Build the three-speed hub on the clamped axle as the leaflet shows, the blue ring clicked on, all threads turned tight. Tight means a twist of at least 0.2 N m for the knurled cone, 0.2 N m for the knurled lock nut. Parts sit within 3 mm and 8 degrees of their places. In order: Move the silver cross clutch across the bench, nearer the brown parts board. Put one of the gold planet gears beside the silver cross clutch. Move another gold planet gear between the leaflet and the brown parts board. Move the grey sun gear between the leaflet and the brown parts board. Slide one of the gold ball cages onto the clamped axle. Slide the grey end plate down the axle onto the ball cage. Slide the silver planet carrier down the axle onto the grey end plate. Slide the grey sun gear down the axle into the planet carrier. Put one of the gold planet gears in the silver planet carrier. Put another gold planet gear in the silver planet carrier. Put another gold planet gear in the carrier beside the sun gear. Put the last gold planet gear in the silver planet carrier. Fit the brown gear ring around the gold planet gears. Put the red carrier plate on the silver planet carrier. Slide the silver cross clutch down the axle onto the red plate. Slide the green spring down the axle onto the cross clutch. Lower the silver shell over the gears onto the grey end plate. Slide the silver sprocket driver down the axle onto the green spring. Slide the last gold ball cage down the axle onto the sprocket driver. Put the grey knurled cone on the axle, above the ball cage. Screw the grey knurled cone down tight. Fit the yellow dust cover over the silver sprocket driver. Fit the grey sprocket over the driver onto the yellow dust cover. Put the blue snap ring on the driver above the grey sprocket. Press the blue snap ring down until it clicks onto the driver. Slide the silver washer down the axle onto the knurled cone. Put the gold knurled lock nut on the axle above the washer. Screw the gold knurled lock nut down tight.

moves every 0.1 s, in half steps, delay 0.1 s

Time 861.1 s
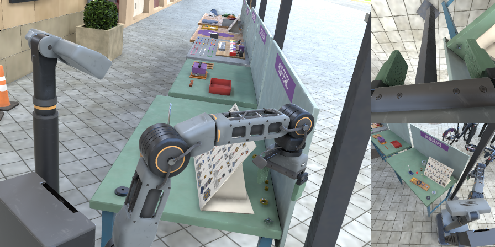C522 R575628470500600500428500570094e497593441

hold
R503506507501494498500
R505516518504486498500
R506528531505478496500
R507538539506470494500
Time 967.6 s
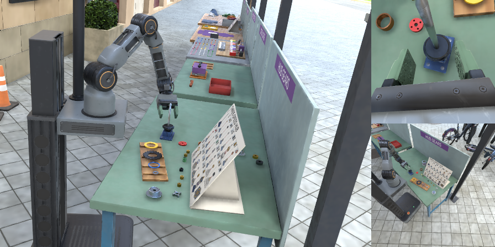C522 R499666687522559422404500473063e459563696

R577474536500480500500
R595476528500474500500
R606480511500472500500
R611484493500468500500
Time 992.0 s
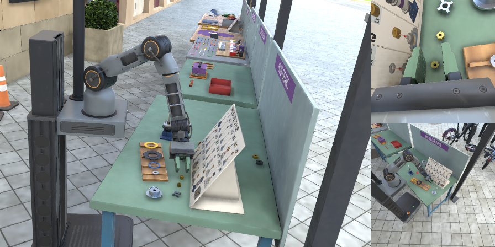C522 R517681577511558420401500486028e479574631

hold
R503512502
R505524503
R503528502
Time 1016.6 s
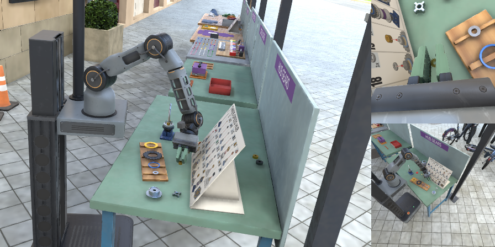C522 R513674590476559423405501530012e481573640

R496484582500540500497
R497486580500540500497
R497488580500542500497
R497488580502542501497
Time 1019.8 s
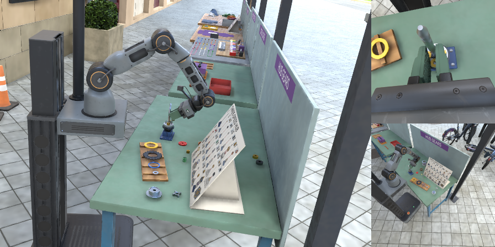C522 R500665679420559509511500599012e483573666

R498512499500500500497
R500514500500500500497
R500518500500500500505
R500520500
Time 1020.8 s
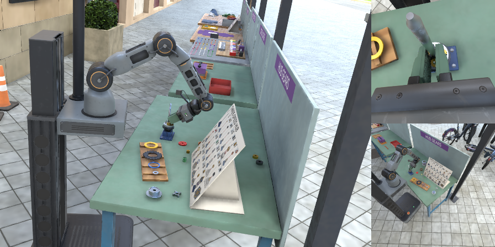C522 R499670679420559509511500599011e485576666

hold
hold
hold
R503498499
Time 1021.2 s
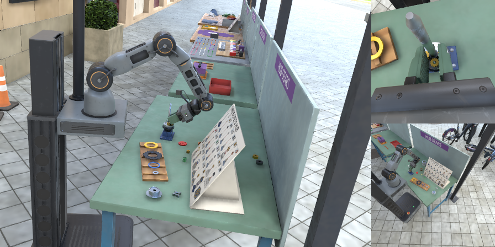C522 R499670679420559509511500599018e485576666

R514488497
R527476496500500500509
R537468496
R541466494
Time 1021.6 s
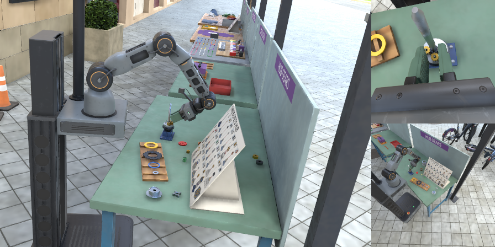C522 R504666679420559509511500599018e485576666

R533476486500494500500
R523490477500488500500
R517504468500480500500
R518510459500474500500
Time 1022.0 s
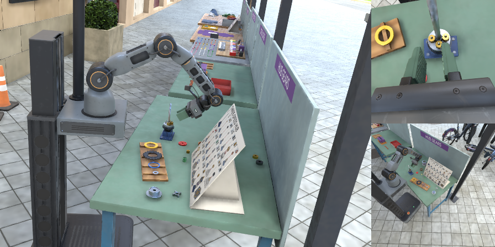C522 R509662675419559504505499600027e486577665

R519514450500468500500
R517516446500464500500
R515518445500464500500
R515518445500462500500
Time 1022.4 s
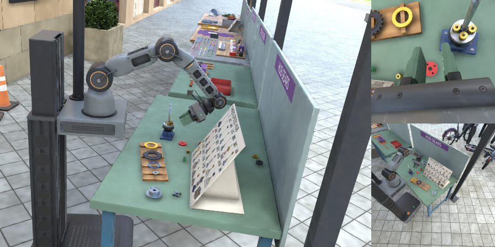C522 R514666663421559483478499598027e488582664

R514520447498462499500
R515520450498462499500
R515520450500462500500
R516522448500462500500
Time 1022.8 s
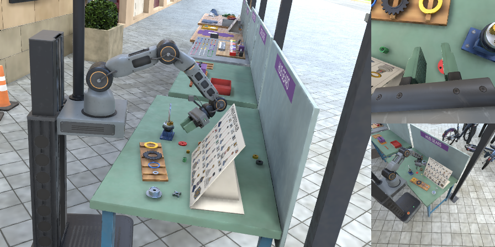C522 R517670653429559462453499588027e489584664

R516524448500462500500
R516526448500464500500
R515528452500466500500
R515530457498472499500
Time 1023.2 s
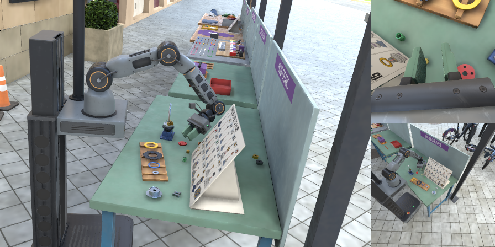C522 R520676642441559445432499573027e490586663

R510530471498482499500
R506528480500490500500
R502516489
hold
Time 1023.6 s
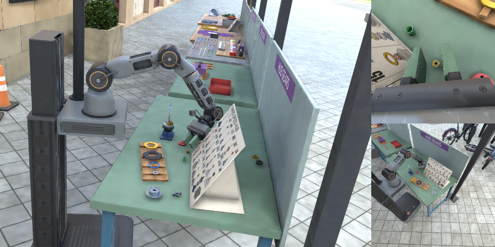C522 R522681637446559440425499566027e492589662

hold
hold
R500500500498500499495
R500502500
R499512502
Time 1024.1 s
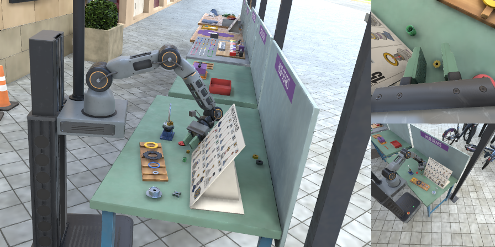C522 R522681637446559439425500566026e492589662

R499522502
R499524502500500500495
R500520500
R500512500
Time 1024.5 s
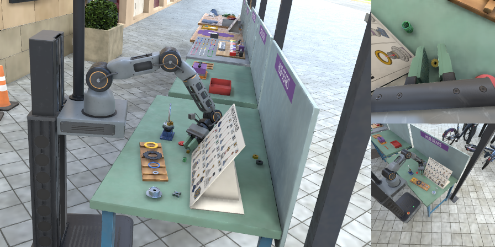C522 R522685637446559439425500566017e493592663

hold
hold
R500500500501500498495
hold
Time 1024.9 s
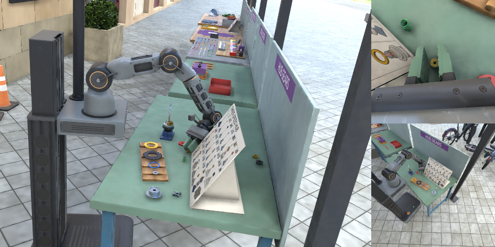C522 R522686637446559439425500566013e493592663

R500500500500500500496
hold
R500500500500500500496
hold
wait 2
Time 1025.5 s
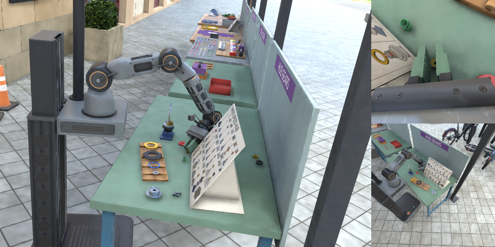C522 R522686637447559440425500566012e493592663

R499482502
R497460505500502500500
R487438515500512500500
R479426527500524500500
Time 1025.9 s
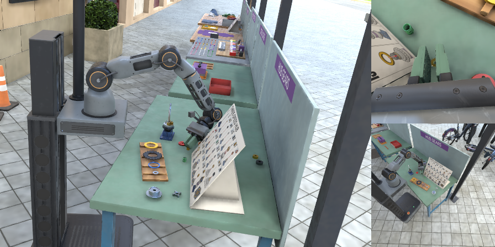C522 R520679639445559441427500569012e491587663

R471422539500534500500
R467424545499538502500
R466430550501540503500
R465436551502540501500
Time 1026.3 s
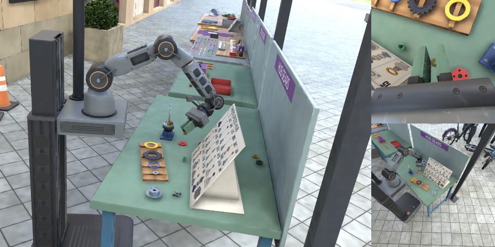C522 R514663647432559457447501585012e485577663

R464440553500540500500
R463444555499540502500
R464446557501540503500
R462448559502540501500
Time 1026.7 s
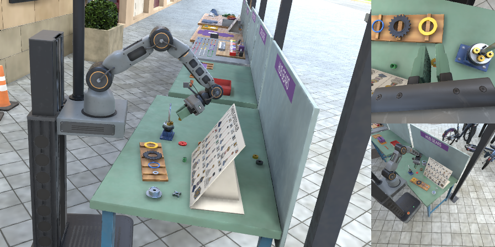C522 R507651659422559478473501596012e480568663

R459452561500540500500
R456456565500538500500
R458462566500536500500
R460470562502532501500
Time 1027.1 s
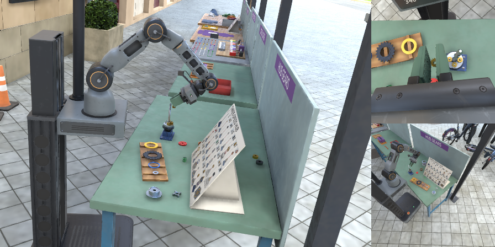C522 R498642672420560499500501600012e471560663

R468486551502522501500
R477502538500514500500
R485516522499508502500
R494526508
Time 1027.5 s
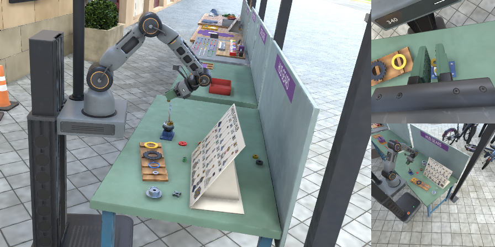C522 R492641680420559509511501599012e468557665

R499530502
R502532501
R500538500
R500546500
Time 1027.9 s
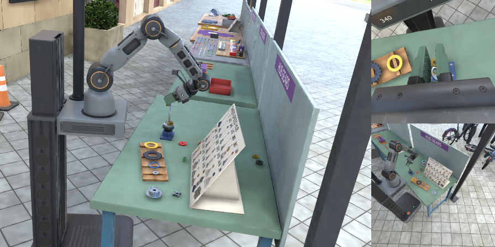C522 R492648680420559509512501599012e472560665

R500558500
R500566500501500498500
R500558500
R500542500
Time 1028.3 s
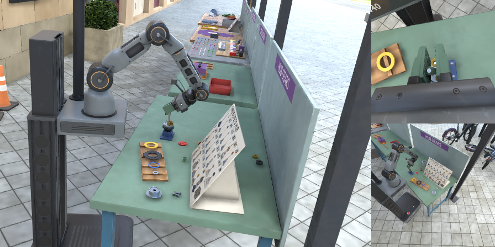C522 R492661680420559509512500599012e478567666

R500520500
R500506500
hold
hold
R501504498
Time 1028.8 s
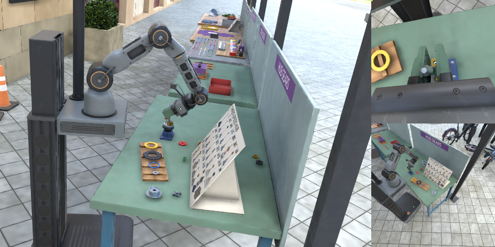C522 R492663680420559509512500599012e479568667

R501508498
R501510498
R500510500
R500512500
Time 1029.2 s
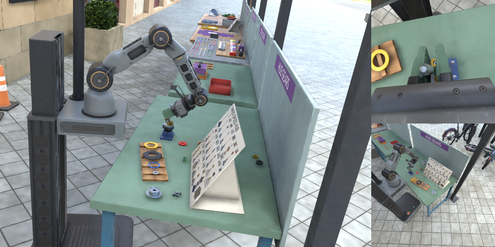C522 R492665680420559509512500599012e480569667

R500516500
R500518500
R500516500
hold
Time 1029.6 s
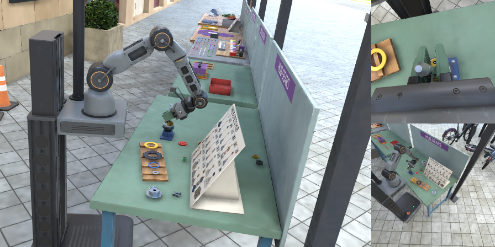C522 R492668680420559509512500599012e481572667

R500502500
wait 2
R500500500500500500510
R500500500500500500507
hold
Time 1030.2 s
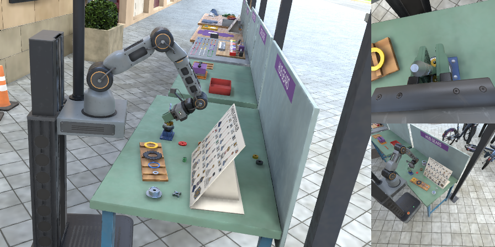C522 R492669680420559509512500599012e482572667

hold
hold
hold
R508494498
R521482497
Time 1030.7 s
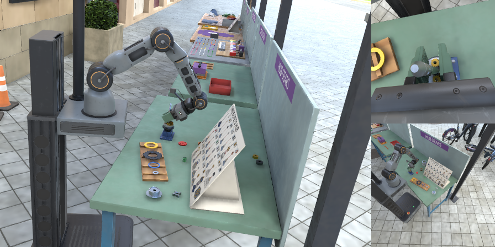C522 R493669680420559509512500599019e482572667

R537470496500500500540
R548458494500500500540
R549460492500500500540
R544470491500502500540
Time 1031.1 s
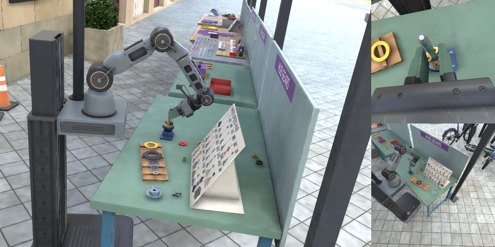C522 R502661679420559509512500599019e482572666

R546486485499502497540
R555504477499502494536
R567522468498504492500
R579538462498506489500
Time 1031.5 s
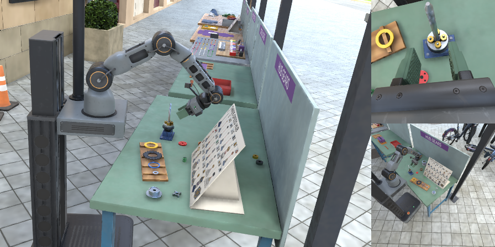C522 R513661675422562511514500599056e486577663

R585548456499506487500
R586556452497506486500
R581558456497506486500
R569558462498506489500
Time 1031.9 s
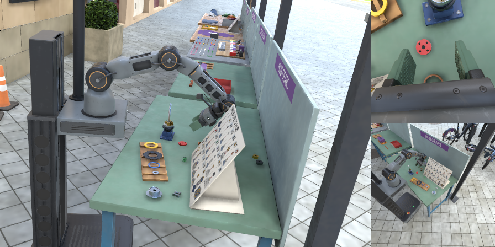C522 R531672665429569513518500598065e494594658

R550552473498504492500
R530544484499502494500
R516528491
R505514496
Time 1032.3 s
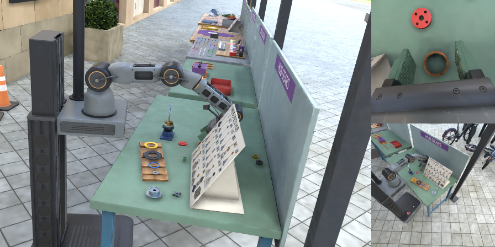C522 R538681661432572514520500598065e496607655

hold
hold
hold
R500514500
R500526500
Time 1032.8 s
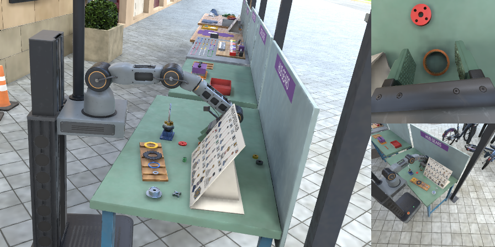C522 R538681661432572514520500598065e497608655

R500530500498500499500
R500524500
R499514502
R500506500
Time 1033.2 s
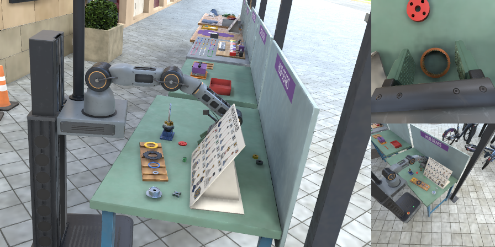C522 R538687661432572514520500598065e497612656

hold
R500500500500500500495
hold
hold
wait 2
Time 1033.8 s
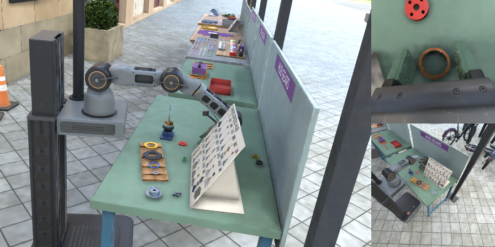C522 R538687662432572513520500598062e497612656

R500500500500500500495
hold
R500500500500500500495
hold
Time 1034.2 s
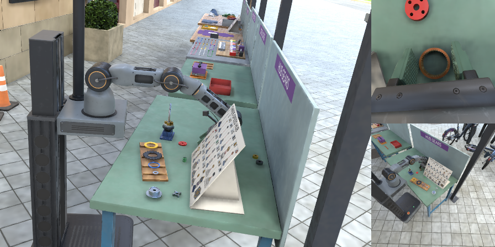C522 R538687662432572513520501598050e497612656

R500500500500500500495
hold
hold
R500500500500500500505
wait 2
R497482501
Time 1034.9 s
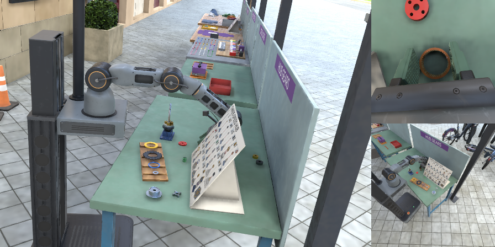C522 R538687662432572513520501598049e497612656

R493462503
R480438508
R467426514
R455416520
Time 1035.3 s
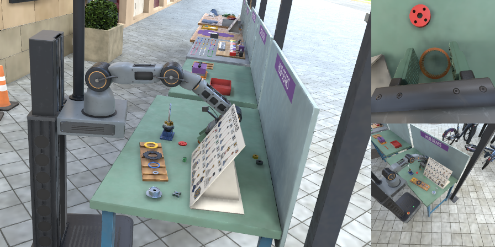C522 R536678663432572514520500598049e495598656

R444412525
R435412528
R431414531
R431416531
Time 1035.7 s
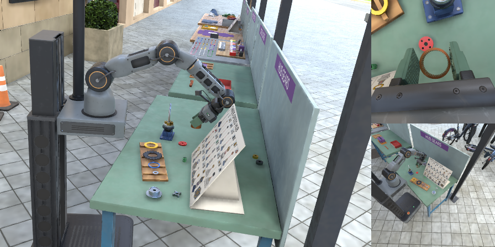C522 R524661668433573513520500598049e485575659

R428418531502500501500
R425420532
R423428535
R419452537
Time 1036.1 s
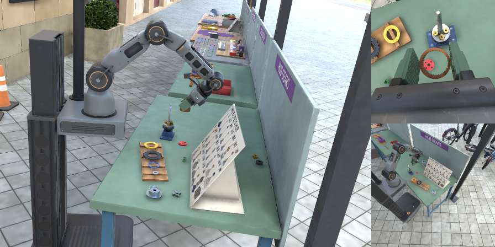C522 R508644674433573514520500598049e470558662

R422484534
R448536523
R478580511
R498596503
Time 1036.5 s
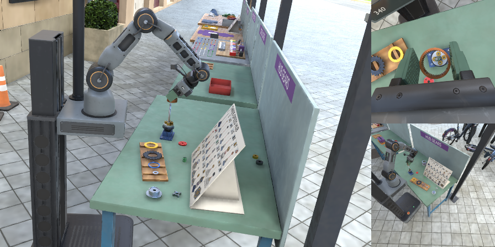C522 R495645680432572514520500598049e466555664

R500582500
R500560500
R501540498
R501520498
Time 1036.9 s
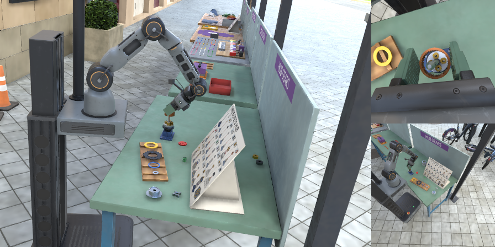C522 R495660680432572514520500598049e472561665

hold
hold
R500500500
R500502500
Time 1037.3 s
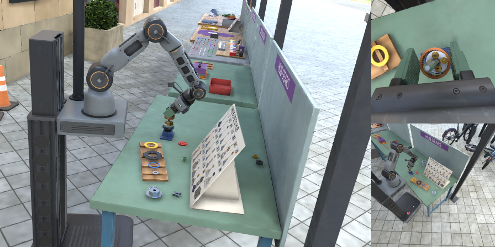C522 R495662680432572514520500598049e474562665

R500514500
R500524500
R500524500
R502516501500498500500
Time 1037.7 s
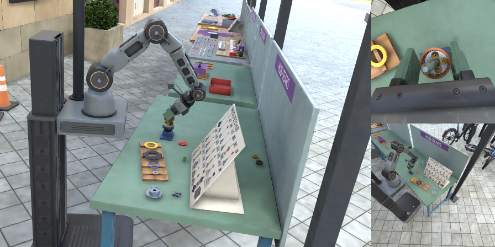C522 R495666680432572514520500598049e476564665

R500512500
R500512500500500500500
R500514500
R500514500
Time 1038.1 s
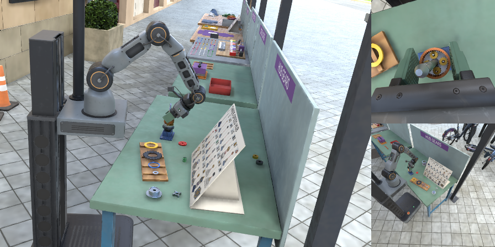C522 R495669680432572514520500598049e477566665

R500510500
hold
hold
R500500500500500500511
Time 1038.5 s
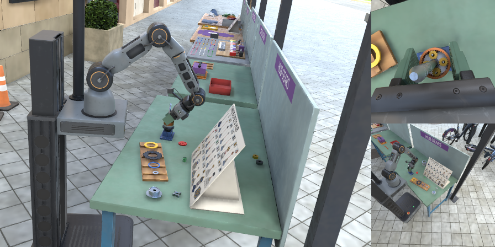C522 R495670680432572514520500598049e478567665

hold
hold
hold
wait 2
R503498499
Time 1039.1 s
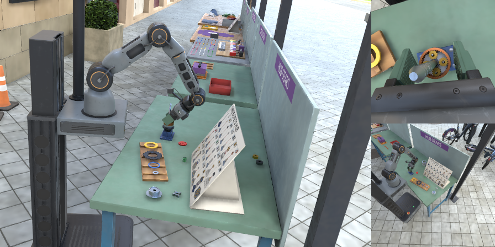C522 R495670680432572514520500598060e478567665

R511486498
R521474495500500500496
R529464493
R533462491
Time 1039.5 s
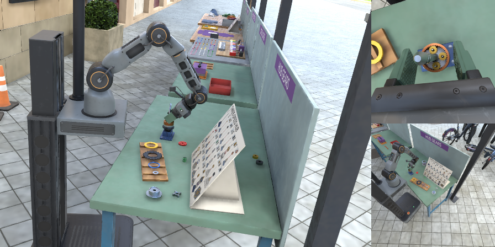C522 R499666679432572514520500598060e477566665

R531474487501498503500
R530492481501496503500
R530516470501492506500
R532532459502488508500
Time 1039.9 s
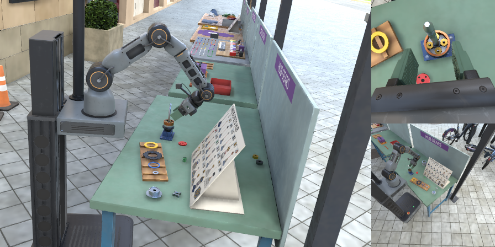C522 R505663675430571512517500599056e480569663

R534550450501486513500
R534560446501484513500
R529564450501484513500
R524558461500488510500
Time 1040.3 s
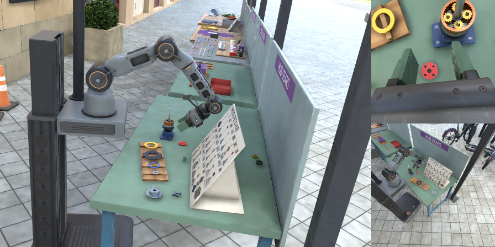C522 R512675665423564505506500600056e490584660

R515546474499492504500
R506534487
R502520497500498500500
hold
